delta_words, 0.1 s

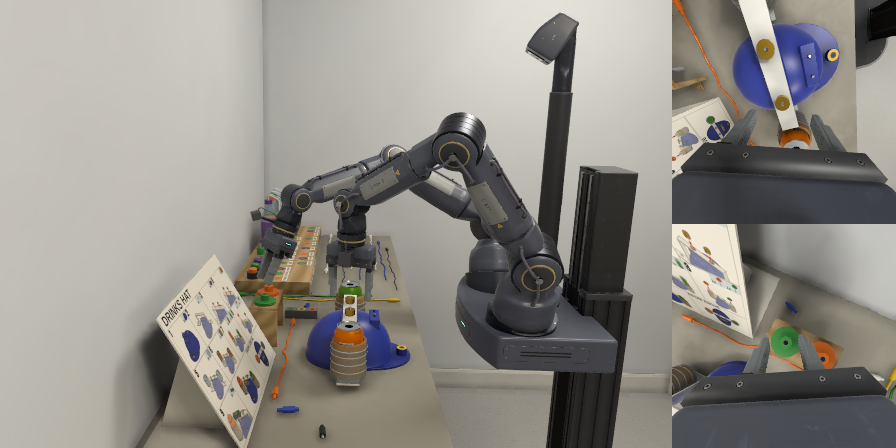R -179 467 1448, -36 92 -18, -46 0 89, 41. L 43 463 1320, 0 100 0, 92 0 -39, 78. Base. Camera 648, 0 22 98, 100 -2 0

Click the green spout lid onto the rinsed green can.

R down 9 tipaway 0 close 3 L right 0 tipaway 0 B500500500
